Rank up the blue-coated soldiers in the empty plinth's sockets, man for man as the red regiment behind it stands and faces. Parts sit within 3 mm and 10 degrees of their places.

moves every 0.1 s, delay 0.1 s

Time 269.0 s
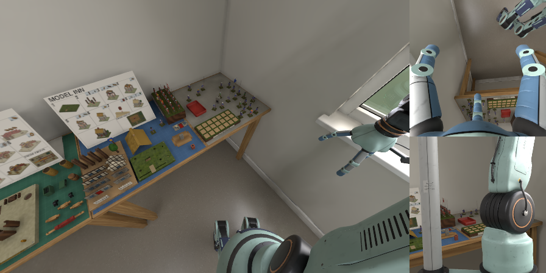C555 R625611308501600500400501504142t500418647i571541647m429541647e567509256 E503555

hold
B502499504
B508498513
B517496525
B525494538
B533493549
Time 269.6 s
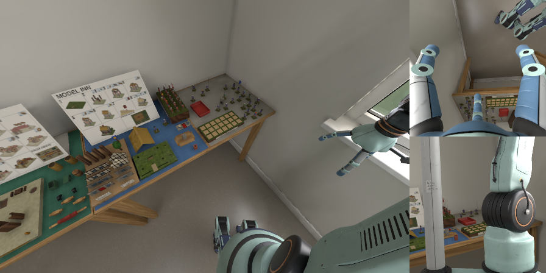C555 R625611308501600501400501504142t500418647i571541647m429541647e567509255 E503555

B539492558
B543491565
B547490572
B549490575
B550490576
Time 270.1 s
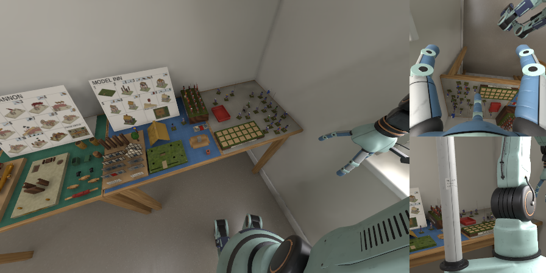C555 R625611308501600500400501504142t500418647i571541647m429541647e567509256 E503555

B549491574
B546491570
B543492565
B537492557
B531493547
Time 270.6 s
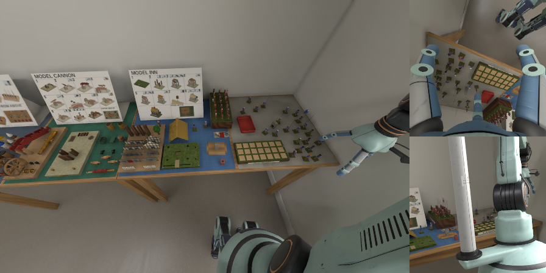C555 R625611308501600500400501504142t500418647i571541647m429541647e567509255 E503555

B524494536
B516496524
B507498511
hold
hold
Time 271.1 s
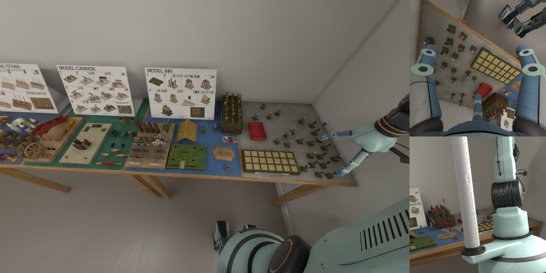C555 R625611308501600500400501504142t500418647i571541647m429541647e567509255 E503555

hold
hold
hold
E488498
E463492
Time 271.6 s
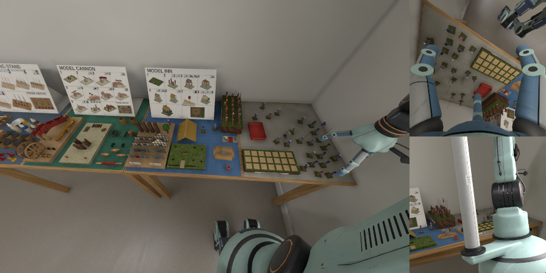C555 R625611308501600500400501503142t500418647i571541647m429541647e567509256 E502555

E429485
E400479
E382475
E381475
E398479
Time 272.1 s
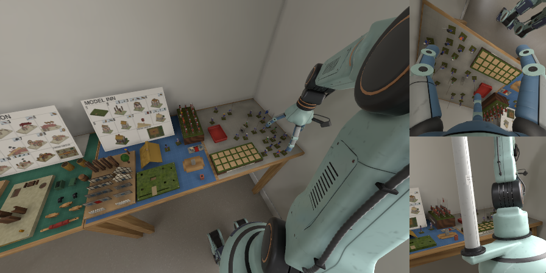C550 R579613353500600501408501460142t500418647i571541647m429541647e549511281 E477549

E430486
hold
hold
hold
hold
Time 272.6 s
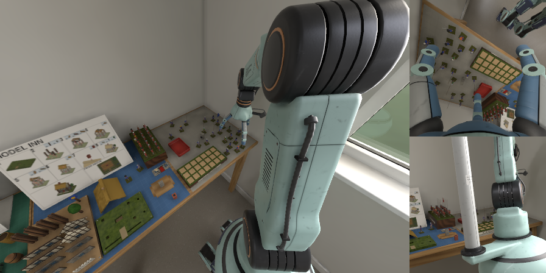C546 R537614371500600501425501434142t500418647i571541647m429541647e530512293 E459546

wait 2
R499499500t500501500i499500500m501500500
R492493500500503500500t500505500i496498500m504498500
R481487499500506500500
R464489498500511500500t500504500i496498500m504498500
R449495497500515500500t500503500i497498500m503498500
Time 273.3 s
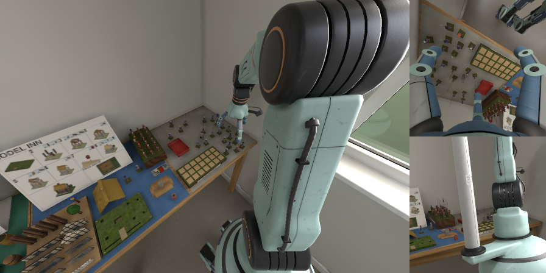C546 R531611371500600501421501439139t500423647i567539647m433539647e529512292 E459546

R440499497499518500500t500503500i497498500m503498500
R436500497499520500500t500501500i500499500m500499500
R435500497500521500500t500506502i491495502m509495502
R435500497500521501500t500501500i499500500m501500500
R434500497500520501500t500508501i489494502m511494502
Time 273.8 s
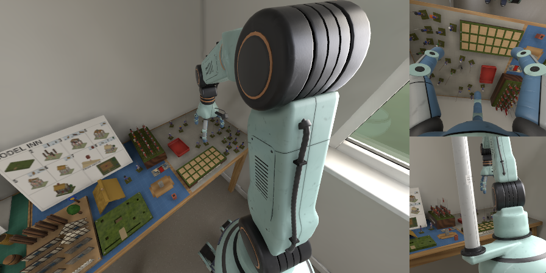C546 R497610369501600500404502471127t500428648i561535648m439535648e523513292 E459546

R433501497500520501500t500498499i503502499m497502499
R434501497500521501500t500498499
R435501497500521501500i506503498m494503498
R435501497500520501500
R433500497500520501500
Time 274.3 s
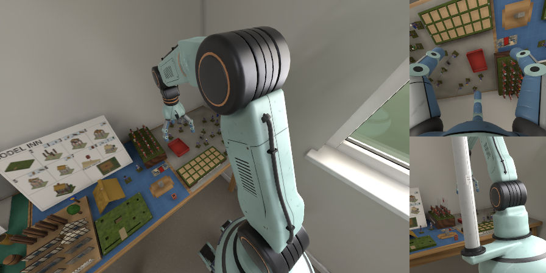C546 R461610367501600500401501510129t500427647i562536647m438536647e510519299 E459546

R434500498500520501500
R435501498500520501500
R439501498500519501500
R443501497500518501500
R458501498500513501500
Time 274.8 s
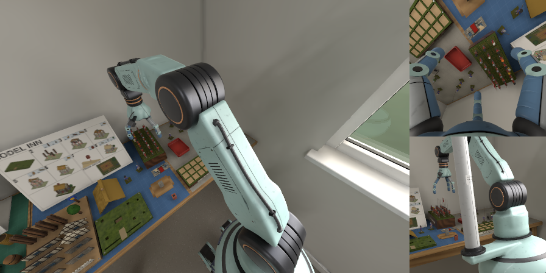C546 R426610365501600500411501546130t500427647i563536647m437536647e491533307 E459546

R475501499500508501500
R489500500
hold
hold
hold
R498500497500506500500t500514500i490494500m510494500
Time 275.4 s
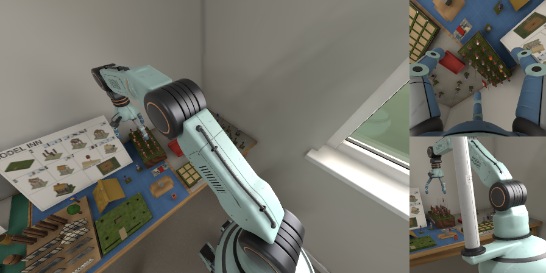C546 R416610364500600499416500555130t500427647i563536647m437536647e483541309 E459546

R494500493501513500500
R489500486501522500500i490494500m510494500
R486500480500532500500i490494500m510494500
R483500477500538500500t500502500i489494500m511494500
R481502475500541500500t500503500i490494500m510494500
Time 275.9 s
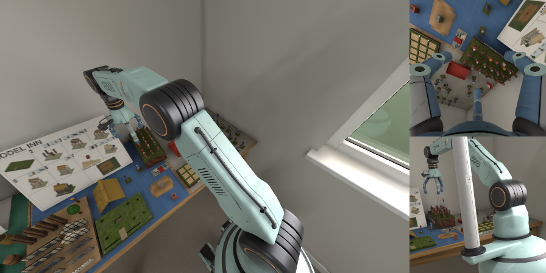C546 R411610357500600500445500584101t500441647i550529647m450529647e480541306 E459546

R481510474500542500500t500505500i490494500m510494500
R481520474500543500500t500508500i490494500m510494500
R481533475500542500500t500509500i489494500m511494500
R482543475500542500500t500509500i489494500m511494500
R482544476500540500500t500511500i489494500m511494500
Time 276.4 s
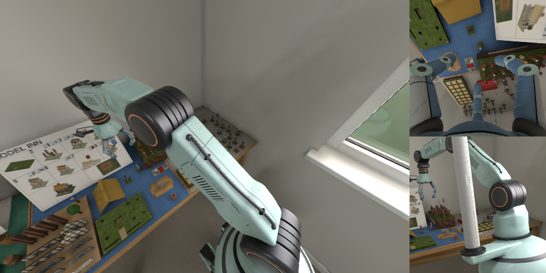C546 R401619345500600500513500599075t500449647i537521647m463521647e475543302 E459546

R484540478500536500500t500512500i489494500m511494500
R488529484500527500500t500512500i491495500m509495500
R493517490500517501500t500512500i495497500m505497500
R497507496500508501500t500513500i497498500m503498500
Rt500504499i494497498m506497498
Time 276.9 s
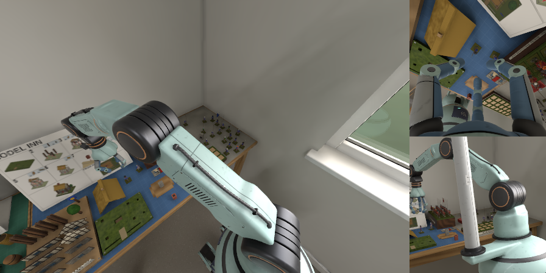C546 R394638334500600500566500575040t500468647i523513647m477513647e469549299 E459546

R500500500500500500500t500510496i485491493m515491493
Rt500504499i496498499m504498499
R500501500t500511497i491495496m509495496
R500504499500502500500t500499502i508505504m492505504
R500509498500504500500
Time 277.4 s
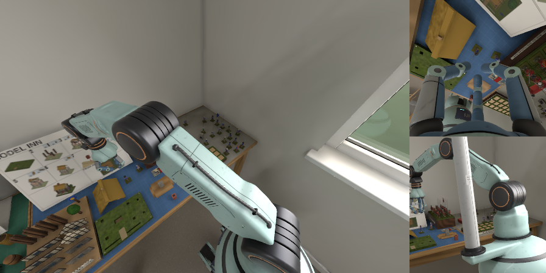C546 R394638334500600500567500574020t500478645i514508644m486508644e469549299 E459546

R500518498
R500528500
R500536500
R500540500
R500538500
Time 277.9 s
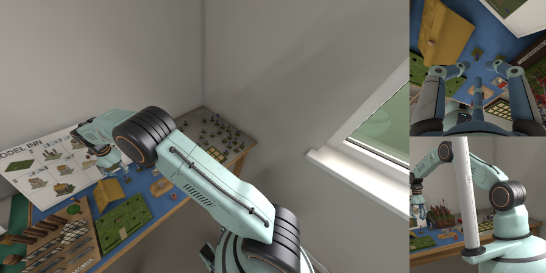C546 R394652334500600500569500572032t500476646i521512647m479512647e465555300 E459546

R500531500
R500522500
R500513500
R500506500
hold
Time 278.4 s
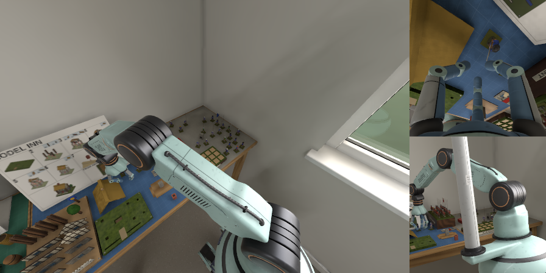C546 R393665334500600500569500572032t500476646i521512647m479512647e463560302 E459546

hold
hold
R500493500
R500484501
R498472501
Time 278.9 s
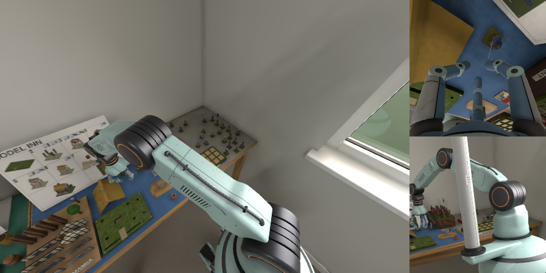C546 R394663334500600500569500572032t500476646i521512647m479512647e463560301 E459546

R495463504501500500500
R488466511504500502500
R480475518506500503500
R477492520506500503500
R479505518506500503500
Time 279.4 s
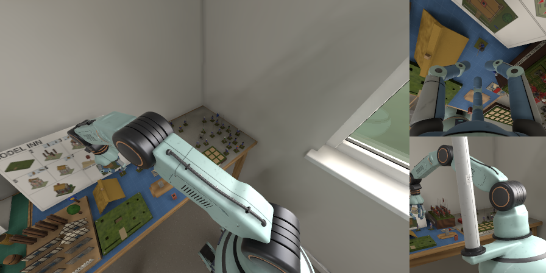C546 R387647340497600506569498572032t500476646i521512647m479512647e464557301 E459546

R487511512
R495510504502500501500
R499506501
hold
hold
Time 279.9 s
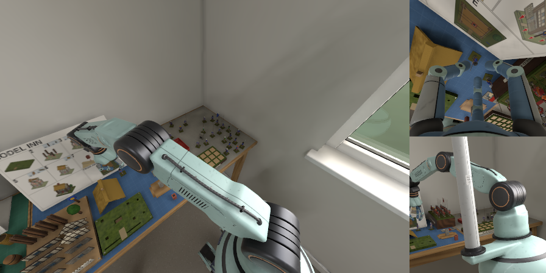C546 R382652344494599511570496572032t500476646i521512647m479512647e461564302 E459546

R500506500t500501500i499499500m501499500
R500513499500501500500t500506498i492495497m508495497
R500523500t500503500i498498500m502498500
R500529500t500508497i489494495m511494495
R500525500t500498501i501501501m499501501
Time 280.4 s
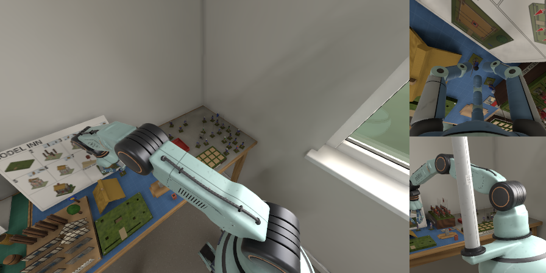C546 R382659344495599511570496571023t500480646i517509646m483509646e460567302 E459546

R500516500t500499501i502501501m498502501
R501508500
hold
R500500500
hold
Rt500505500i496498500m504498500
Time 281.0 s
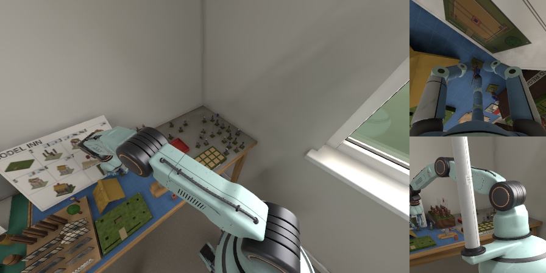C546 R382665344494599511570496571025t500479646i518510646m482511646e459571303 E459546

R500499499
R499498499t500505500m504497500
Rt500505500i496498500m504497500
Rt500505500i496498500m504497500
Rt500505500i496498500m504498500
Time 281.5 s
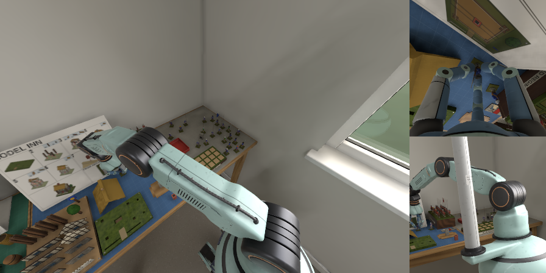C546 R382665344494599511570496571014t500486647i513508646m487508647e459570302 E459546

Rt500503500i496497500m504497500
Rt500502499i496498498m504498498
Rt500506496i492495495m508495495
hold
hold
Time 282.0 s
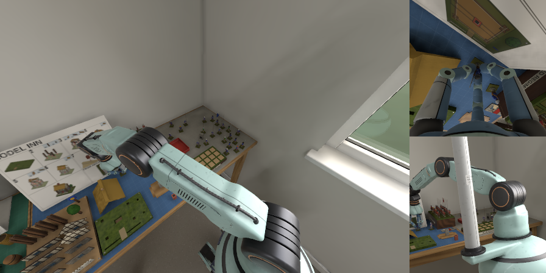C546 R382665344494599511570496571008t500488646i510507646m490506646e459570302 E459546

Rt500505498i496496497m503498498
R500499500t500504498i498496498m501498499
R500497500
R500495500
R500492500
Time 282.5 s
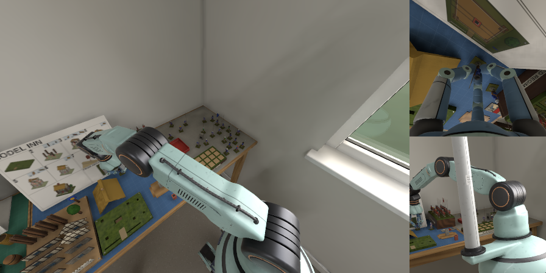C546 R382664344494599511570496571007t500488646i510507646m491506645e459570302 E459546

R500491500
R500494500
hold
Ri498495498
hold
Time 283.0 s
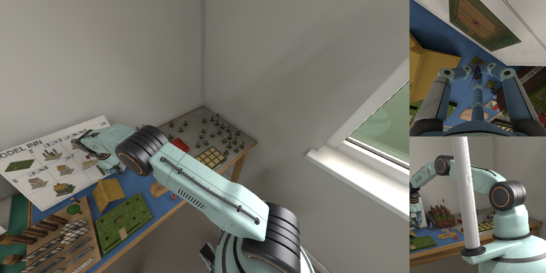C546 R382661344494599511570496571007t500488646i510507646m491506645e459569302 E459546

R500499500
R500492500
R501482500500499500500
R507467502500497500500
R516453505499494500500
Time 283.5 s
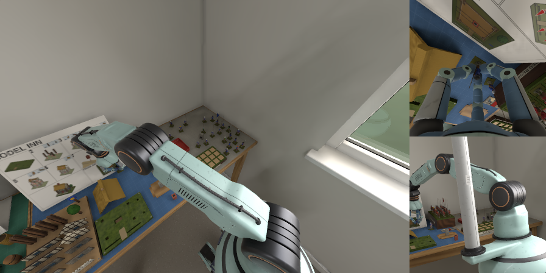C546 R383653344494599511569496573008t500488646i510506646m491506645e462563302 E459546

R532445510499489499500
R546446515499484499500t500506497i498495498m501498499
R555455517499480499500i497494498m501497499
R560467519499479498500t500507496i497494497m502497498
R561482519499478497500i496493497
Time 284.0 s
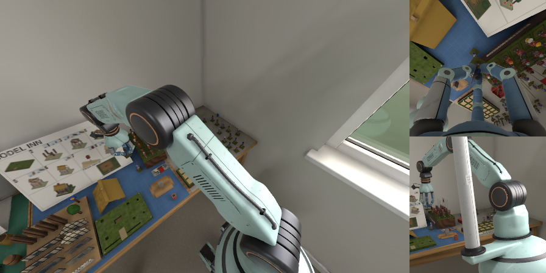C546 R404629351492599508547496588007t500488646i510506646m491505645e477541302 E459546

R561494519499477497500t500507497
R561499520499478498500t500506498m502497499
R562500520499478498500
R562500519499478498500
R560500519499478498500
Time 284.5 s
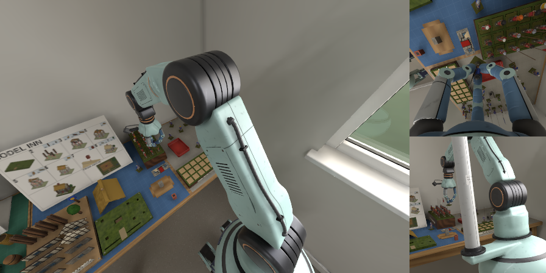C546 R441626363493600504502496600007t500488646i510505646m491505645e499525303 E459546

R561500519500477497500
R561501519501477497500
R560502519500478498500
R560504519500478498500
R560512519501478498500t500507496m501497499
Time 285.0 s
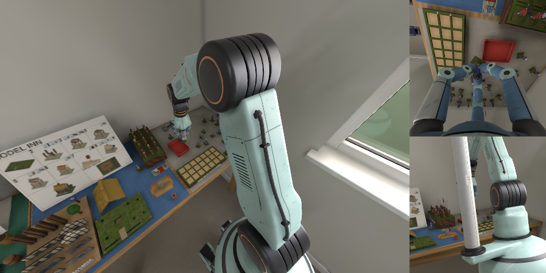C546 R472627372495600502465496593007t500488646i510505646m491505645e510521304 E459546

R559522518501478498500
R558535518501478498500
R554543518501480498500
R543543514501484498500
R529539509501489498500
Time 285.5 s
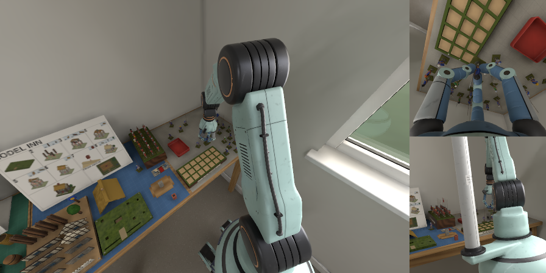C546 R503643382497600501431497573007t500488646i510505646m491505645e518525314 E459546

R515529504501494499500
R505517502
R500507500t500506497i497495498m500498500
Rt500505498i498496498m499499500
R500500500
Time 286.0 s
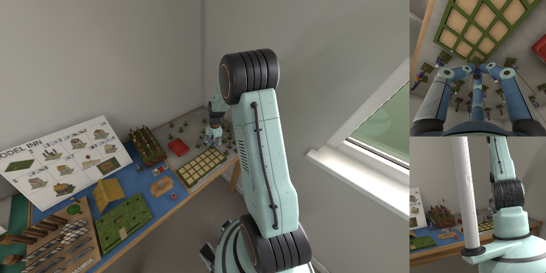C546 R509654384498600502426497567007t500488646i510505646m490505646e520530321 E459546

Rt500506497
R500501500
R499505498502504499500
R499510496503507499500
R499509496502505499500
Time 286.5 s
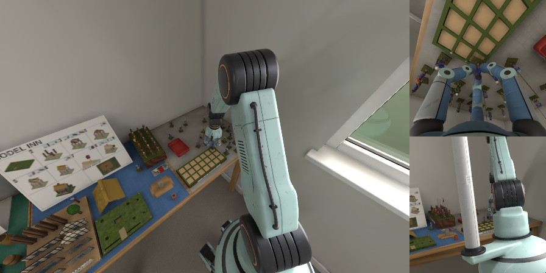C546 R509656383499600504429496570008t500489646i511506646m489505646e519530321 E459546

R500507499
R500505500500501500500
R500504501
R501504502
R501504502
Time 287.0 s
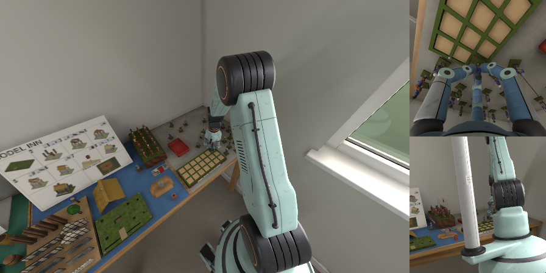C546 R509659383499600505431496572008t500489645i511506646m489505646e519532323 E459546

R500503500t500505498m502499499
R500503499
Ri496495497m503499499
Rt500506497i495494497m504499498
Rm505498498
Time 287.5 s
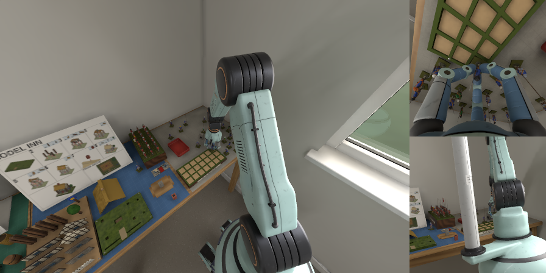C546 R509660383499600505431496572008t500489646i511506645m489505646e518532323 E459546

R499501500
Rt500504498i496496498m503499499
Rt500501499i499498499m501500499
Rt500499500i501501500m499501500
Rt500497500i503502500m497502500
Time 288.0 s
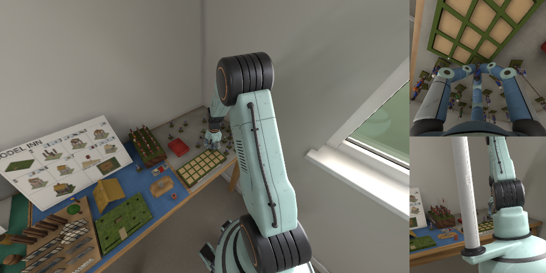C546 R509660383499600505431496572008t500488646i511506645m490505646e518532323 E459546

R500501500t500495500i505503500m495503500
Rt500488500i511506500m491506500
Rt500490501i508505501m492505501
Rm494504501
hold
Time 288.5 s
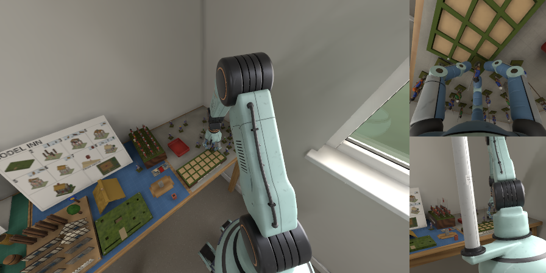C546 R509661383499600505431496572029t500477646i520511646m481510646e518532324 E459546

hold
R500499500
R500493500m499501500
R500484501
R500470503499499500500
R500458508499497500500
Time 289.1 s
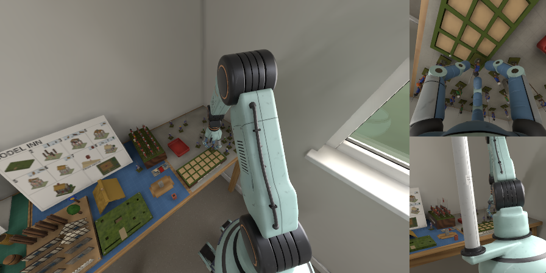C546 R509653384499600505431496572033t500476647i521512646m479512646e519529320 E459546

R501453520499492500500
R502455534499486500500
R503467548498481499500
R503481558498478499500
R503498558498478499500
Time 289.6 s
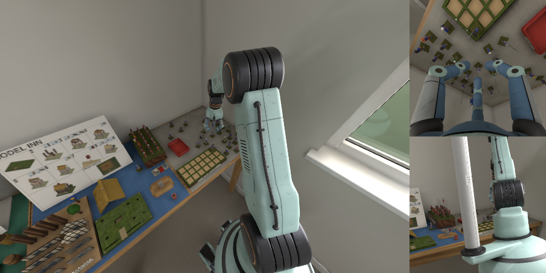C546 R510633401499600502416498554033t500476647i521512646m479512646e521529321 E459546

R503510551499480499500
R502514536500486500500
R501513522500491500500
R500508511
hold
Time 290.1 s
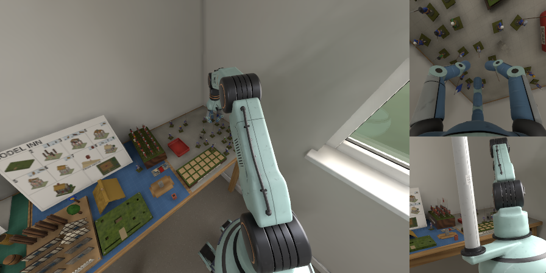C546 R511637421500600499404500528033t500476647i521512646m479512646e522549338 E459546

hold
hold
R499503495t500502500i499499500m502499500
R499507492500501500500t500505498i494497498m506497498
R499515493t500501500i499499500m501499500
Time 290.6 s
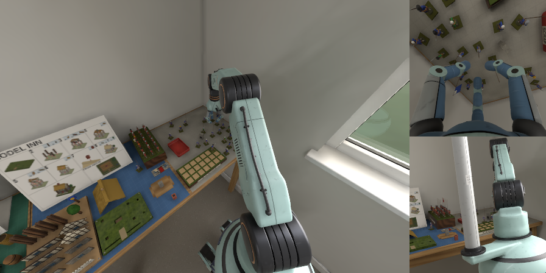C546 R511639420500600500404500529031t500477647i520512646m479512646e522549339 E459546

R499524498t500504498i495497498m505497498
R500535500t500499500i501500500m500500501
R500542500t500503499i496498499m504498499
R500541500t500504499i495497498m505497498
R500534500
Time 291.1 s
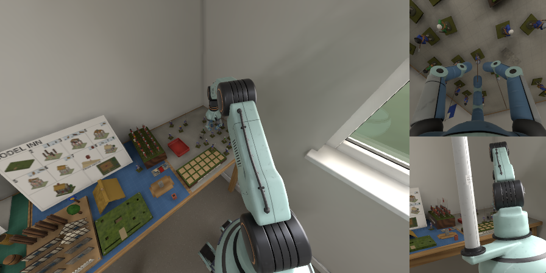C546 R510656419500600499404500529023t500480645i516509645m484509645e521554341 E459546

R500524500t500498501i502501501m499501501
R500514500t500496502i505503503m495503503
R500506500
hold
hold
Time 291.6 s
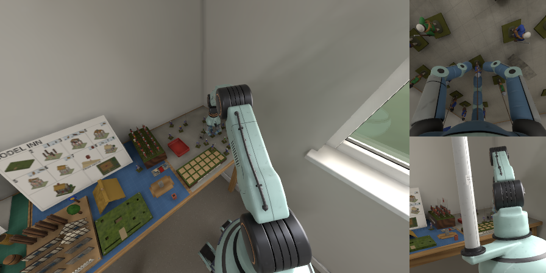C546 R510665419500600500404500529025t500479646i517510646m483510647e520559344 E459546

hold
Rt500505500i496498500m505497500
hold
Ri496497500
Rt500505500i496497500m505497500
Rt500504500i496497500m505497500
Rt500505500i495498500m505497500
